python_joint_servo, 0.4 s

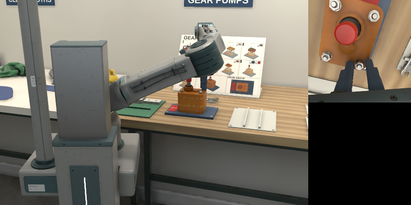R joints -75 -67 -81 102 -66 94 -94, 350 -387 103, -1 -1 -100, 100 5 -1, 20. Torso joints 448. Camera -1068 -212 492, 95 2 -31, 2 -100 -1
arm.servo_j([-1.301, -1.166, -1.409, 1.773, -1.149, 1.642, -1.640])
arm.gripper.move(0.020)
torso.move(0.448)

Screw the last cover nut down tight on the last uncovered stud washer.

arm.servo_j([-1.298, -1.119, -1.450, 1.770, -1.110, 1.597, -1.346])
arm.gripper.move(0.000)
